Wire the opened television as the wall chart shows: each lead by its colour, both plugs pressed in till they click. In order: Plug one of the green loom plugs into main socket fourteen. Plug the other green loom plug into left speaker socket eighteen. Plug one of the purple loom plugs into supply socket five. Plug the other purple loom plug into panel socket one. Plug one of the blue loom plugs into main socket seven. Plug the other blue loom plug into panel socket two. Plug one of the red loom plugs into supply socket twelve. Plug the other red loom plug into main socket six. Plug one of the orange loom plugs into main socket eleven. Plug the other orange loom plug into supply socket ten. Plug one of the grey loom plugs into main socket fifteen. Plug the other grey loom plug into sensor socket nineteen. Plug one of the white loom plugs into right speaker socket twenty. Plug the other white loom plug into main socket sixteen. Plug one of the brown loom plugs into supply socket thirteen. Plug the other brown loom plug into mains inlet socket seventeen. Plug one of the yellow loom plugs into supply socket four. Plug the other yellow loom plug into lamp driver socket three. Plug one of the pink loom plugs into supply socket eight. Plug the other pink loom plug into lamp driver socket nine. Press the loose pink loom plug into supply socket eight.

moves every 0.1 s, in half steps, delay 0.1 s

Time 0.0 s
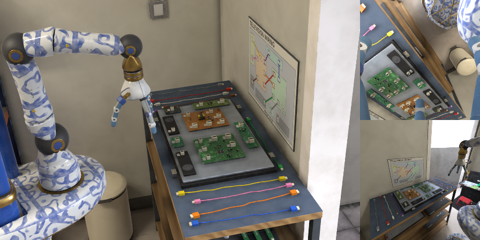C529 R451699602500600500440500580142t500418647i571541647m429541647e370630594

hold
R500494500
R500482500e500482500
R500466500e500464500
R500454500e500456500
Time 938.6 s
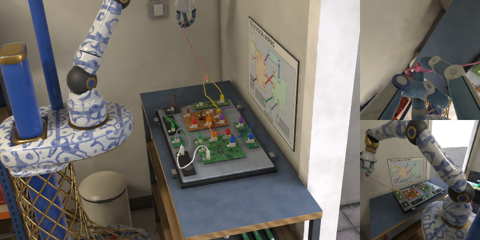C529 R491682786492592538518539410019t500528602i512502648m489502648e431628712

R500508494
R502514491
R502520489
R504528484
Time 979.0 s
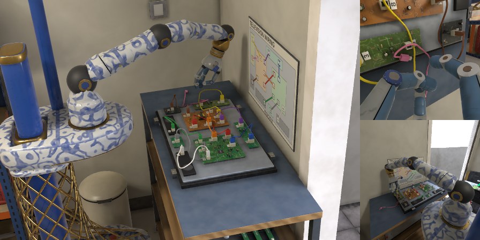C529 R505740742456589487418466546028t500519619i520512647m480512647e467667705

Rt500506487
hold
hold
hold
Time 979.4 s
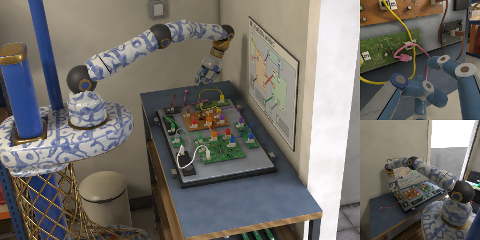C529 R505740742456589487418466546031t500528603i518510647m481511647e467667705

hold
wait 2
R501504501
R503510503501500501500
R503520506
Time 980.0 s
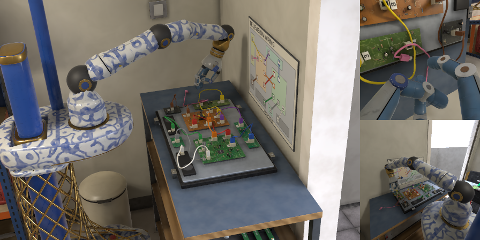C529 R506740742456589487418466546031t500528603i518510647m482511647e467667705

R505528507
R507534507500502503500
R507536507
R507532504
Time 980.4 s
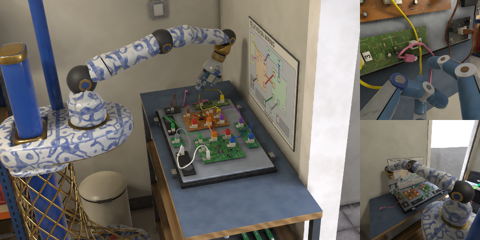C529 R507746743454588488419464546031t500528602i518510647m482511647e469675707

R504526501
R504522498
R503516497
R501510499
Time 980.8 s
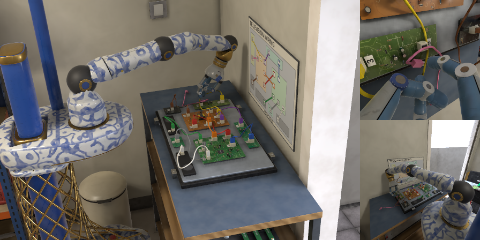C529 R508753744454588488419464546031t500528603i518510647m482511647e469682709

R501504499
R500502500
hold
hold
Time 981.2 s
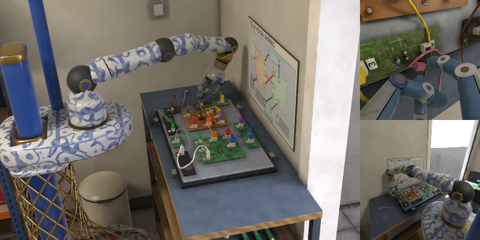C529 R508754744454588488419464546031t500528603i518510647m482511647e469682709

R501502501499500501500
R503506503496502502500
R501510501493502502500
R500510500494502503500
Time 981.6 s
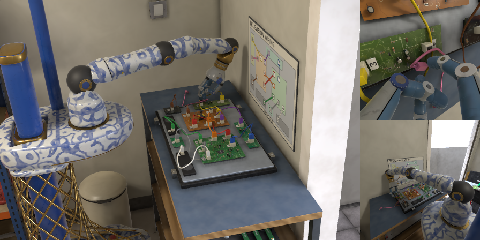C529 R509755744453587487420464548031t500528603i518510647m482511647e469686710

R499508499
R497508497
hold
hold
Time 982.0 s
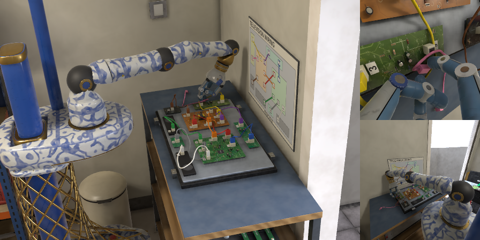C529 R508756743452587486421464549031t500528603i518510647m482511647e469693712

hold
hold
R500500500497500500500e492528512
Re489542512
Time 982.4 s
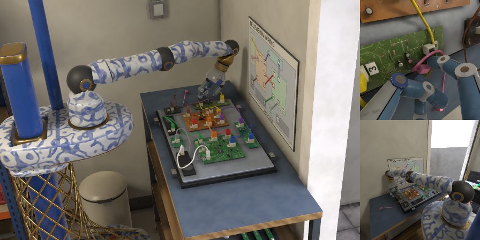C529 R509756743452587486421464549031t500528602i518510647m482511647e469693712

hold
hold
hold
R499500499
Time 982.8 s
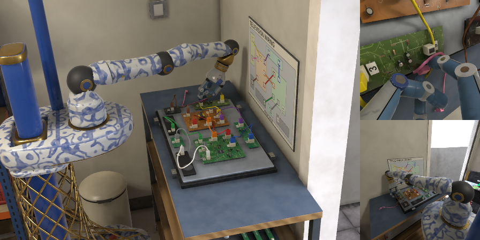C529 R509756743452586485420465549031t500528603i518510647m482511647e468698713

hold
Ri492496501m508495501
Ri491495500m509495500
Ri490495499m509494499
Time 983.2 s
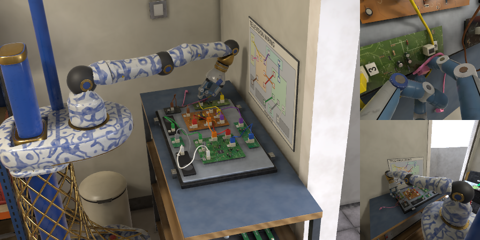C529 R508757743452586484421465549028t500528602i516509647m484510648e468698713

Ri491495498m511493497
Ri487494496m512493496
Ri486494495m513493495
Ri485495494
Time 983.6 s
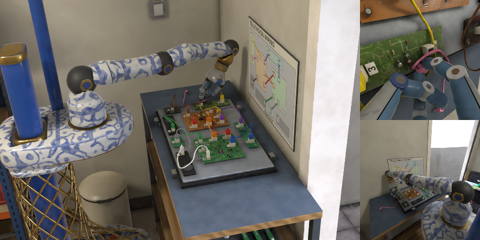C529 R508756743452586484421465549020t500528603i512505648m489505648e468698713

Ri486497494m511495495
hold
Rt500500499
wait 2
R503498500499500499500
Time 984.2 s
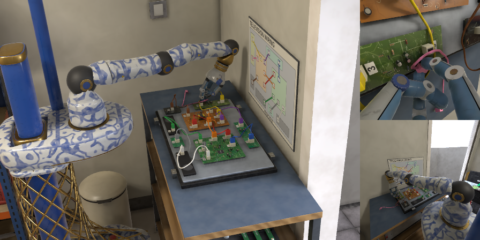C529 R508756743452586485421465549019t500528602i512504649m489505649e468698713

R503494497497498494500e505428488
R500488497497496489500
R497482497496494483500
R499480499495492476500
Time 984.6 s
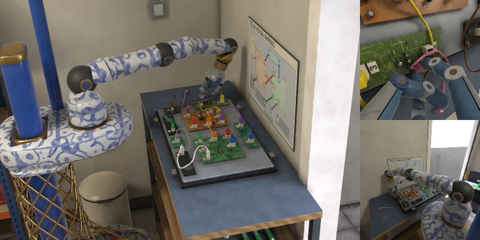C529 R508755743456588482418469549019t500528602i511503648m488503649e468685712

R498478496494488471500
R497478494494486468500
R497478497494484468500
R497478500494484468500
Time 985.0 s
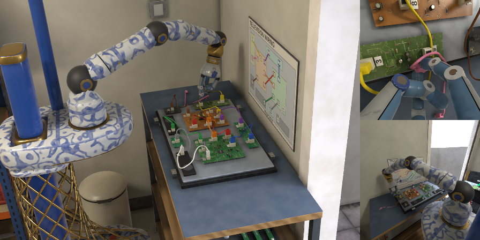C529 R508751742480595475409491541019t500528602i511503648m488502649e461659711

R497478500494482468500
R499478499496484472500
R500482500498486476500
R500488500498490482500
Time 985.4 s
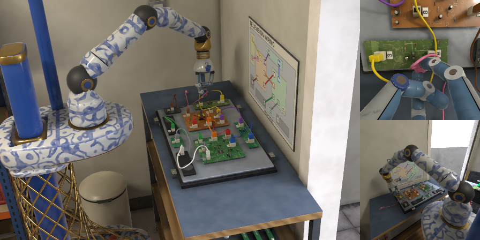C529 R508747742502596471406512531019t500528602i511503648m488502649e454648712

R499490501500494489500
R500494500498496496500
R500498500
hold
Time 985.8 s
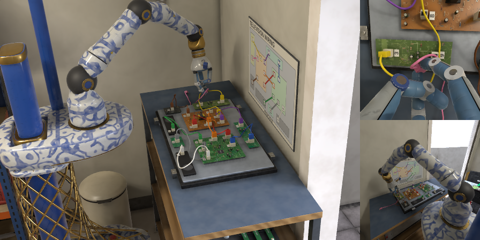C529 R509745742513595471405521525019t500528602i511503648m488502649e450644713

hold
hold
hold
hold
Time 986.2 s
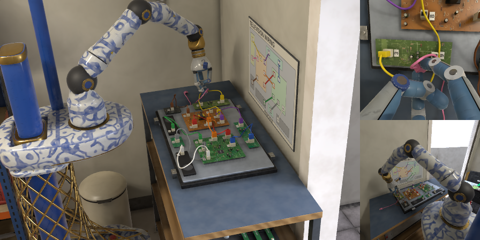C529 R509745742513595470405521525019t500528602i511503648m488502649e450644713

hold
hold
hold
hold
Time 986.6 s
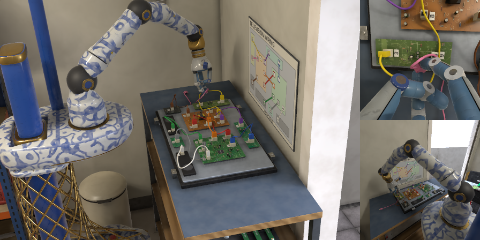C529 R509745742513595470405521525019t500528602i511503648m488502649e450644713

hold
hold
R501500499497506497500
R501500499495512493500
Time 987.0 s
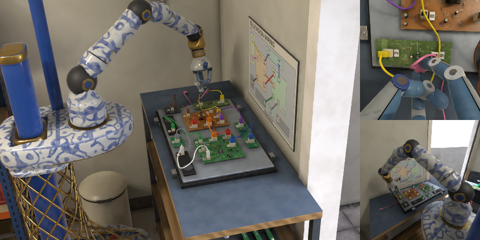C529 R509745742513595470405521525019t500528602i511503648m488502649e450644713

R500498500491520489500
R501498499485528484500
R503500500481536480500
R503500500478542474500
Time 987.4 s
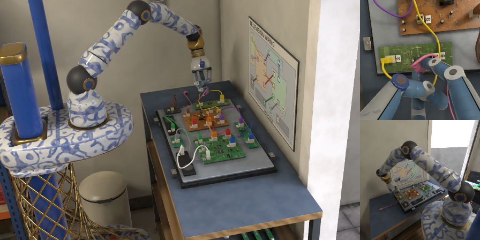C529 R509745741515590459414533540019t500528602i511503648m488502649e448648720

R503500500479542470500
R503500500479542467500
R504498498477540466500
R504500498477536466500
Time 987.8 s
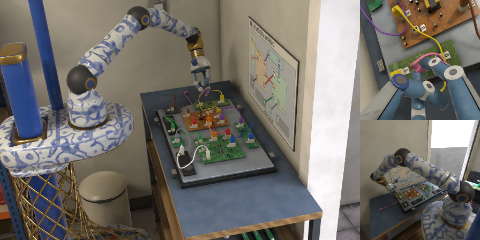C529 R510744741518580443437554556019t500528602i511503648m488502649e446656728

R503500497482532467500
R501500499483526471500
R501500499488516481500
R501502499492510488500
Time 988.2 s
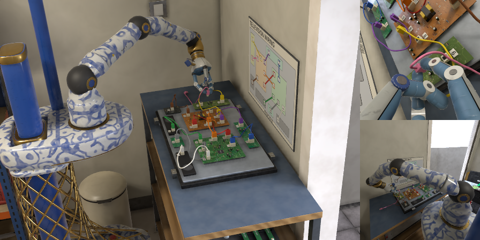C529 R511744740519565426470575558019t500528602i511503648m488502649e445670736

hold
hold
R500500500500500500500
hold
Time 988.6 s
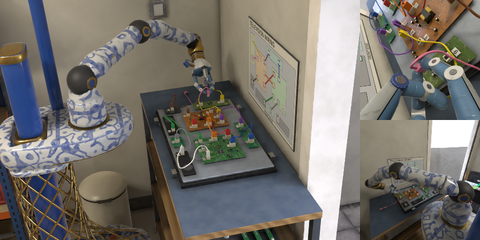C529 R511744739519562424474578557019t500528602i511503648m488502649e445671736

R499500499
R490500499
R482502499499502499500
R467506500
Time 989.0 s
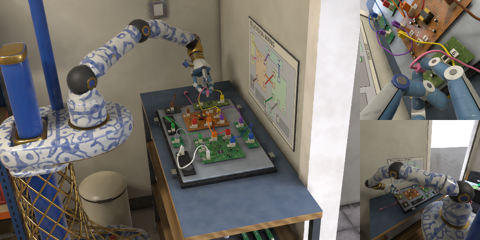C529 R510744739519562424475578557019t500528602i511503648m488502649e444671736

R457510499499504499500
R464512497
R479514497500502500500
R493512496
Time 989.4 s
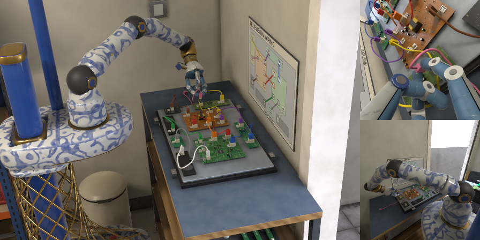C529 R502747739518561423477579557019t500528602i511503648m488502649e440667738

R501508496
R503504497
hold
hold
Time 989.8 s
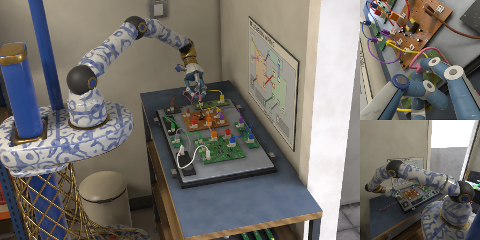C529 R502749738518561423477579557019t500528602i511503648m488502649e441668738

hold
hold
hold
R501500499
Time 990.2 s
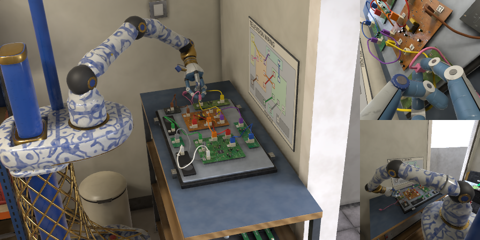C529 R502749738518561423477579557019t500528602i511503648m488502649e441668738

R504504498
R506506497
R506506497
R504506496
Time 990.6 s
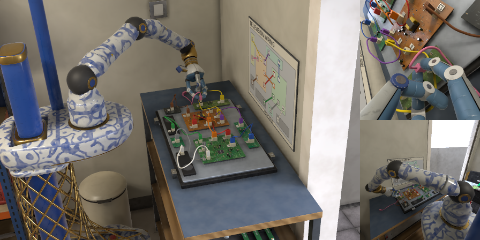C529 R503749738518561423477579557019t500528602i511503648m488502649e441668738

R503506497
R503504497
R501504499
R500506500
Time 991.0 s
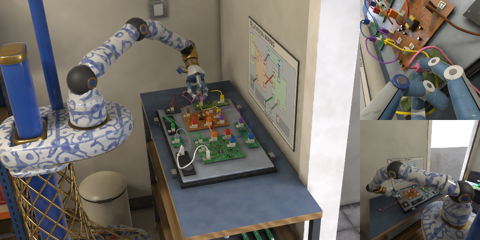C529 R503751737518561423477579557018t500528602i511502648m488502648e442669738

R500506500
R500506500
hold
hold
